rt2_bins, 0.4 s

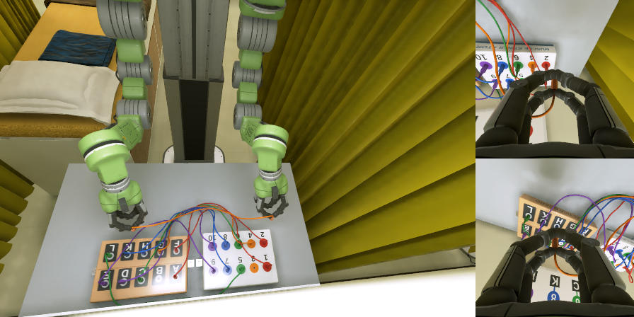R 594 -174 183, 30 2 -95, -38 92 -10, 0, tips 18 -3 145, 18 6 146, -18 8 147, -18 -8 147. L 586 234 200, 36 21 -91, -11 98 18, 0, tips 18 4 145, 18 -5 145, -18 -8 146, -18 8 147. Base. Camera 795 4 851, -51 19 -84, 10 98 16

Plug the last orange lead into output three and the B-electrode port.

0 192 161 126 156 109 105 255 128 130 126 128 126 124 128 126 124 128 130 124 194 103 128 99 114 156 255 128 126 126 128 130 125 128 130 125 128 126 125 128 128 128
